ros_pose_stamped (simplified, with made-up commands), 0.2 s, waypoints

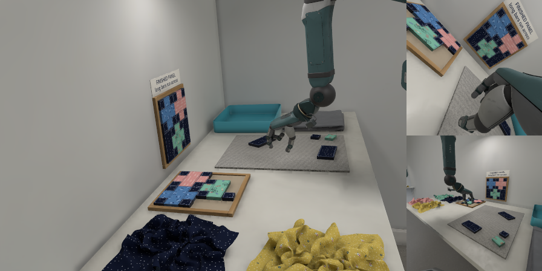R 431 -282 90, 7 -20 -98, 86 -48 16, 27, tips 15 18 125, 15 76 126, 6 44 74. Base. Camera 685 837 518, 0 -95 -30, -99 3 -10
pose: {position: {x: 0.4315, y: -0.2821, z: 0.0903}, orientation: {x: 0.861, y: 0.497, z: -0.021, w: 0.105}}
gripper: {position: 0.0273}
thumb: {thumb_x: 0.0148, thumb_y: 0.0177, thumb_z: 0.1247}
index: {index_x: 0.0152, index_y: 0.0762, index_z: 0.1260}
middle: {middle_x: 0.0062, middle_y: 0.0439, middle_z: 0.0744}
base: {forward: 0.0000, left: 0.0000, turn_left: 0.000}

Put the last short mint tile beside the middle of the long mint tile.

pose: {position: {x: 0.3870, y: -0.3232, z: 0.0854}, orientation: {x: 0.870, y: 0.477, z: -0.062, w: 0.112}}
gripper: {position: 0.0269}
thumb: {thumb_x: 0.0148, thumb_y: 0.0178, thumb_z: 0.1247}
index: {index_x: 0.0150, index_y: 0.0754, index_z: 0.1259}
middle: {middle_x: 0.0062, middle_y: 0.0440, middle_z: 0.0745}
